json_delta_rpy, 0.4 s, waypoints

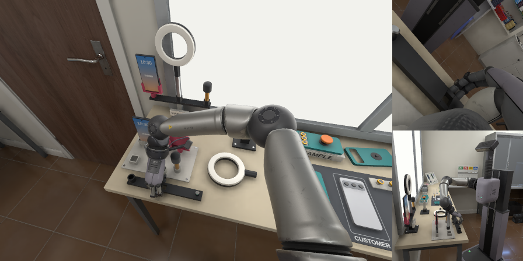R 394 52 812, 0 0 -100, -92 39 0, 30, tips 13 17 104, 20 61 105, 5 60 105, -9 34 55. Base. Head -10 48. Camera 128 -15 1359, 66 -12 -74, -17 -98 0

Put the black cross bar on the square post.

{"arm": {"position": {"x": 0.4, "y": -0.2, "z": -0.4}, "grip": 0.16, "thumb": {"thumb_x": 0.0, "thumb_y": 4.9, "thumb_z": -0.8}, "index": {"index_x": -0.9, "index_y": -4.8, "index_z": -0.8}, "middle": {"middle_x": 0.0, "middle_y": -3.4, "middle_z": -0.8}, "ring": {"ring_x": 0.0, "ring_y": -0.2, "ring_z": -0.3}}, "base": {"forward": 0.0, "left": 0.1, "turn_left": 0.0}, "head": {"pan": 0.2, "tilt": 0.0}}
